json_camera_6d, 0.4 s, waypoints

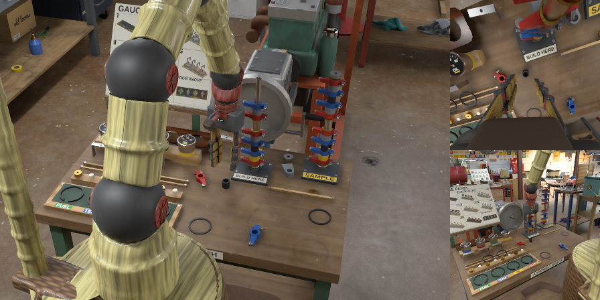R 0 30 1544, -2 81 59, 86 31 -41, 41. Camera 1806, 2 -81 -59
{"arm": {"position": [0.000, 0.030, 1.544], "rotation": [0.511, -0.496, 0.702, 0.859, 0.311, -0.406], "gripper": 0.041}}

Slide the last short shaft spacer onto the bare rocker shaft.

{"arm": {"position": [0.003, 0.047, 1.558], "rotation": [0.494, -0.508, 0.706, 0.869, 0.303, -0.390], "gripper": 0.041}}
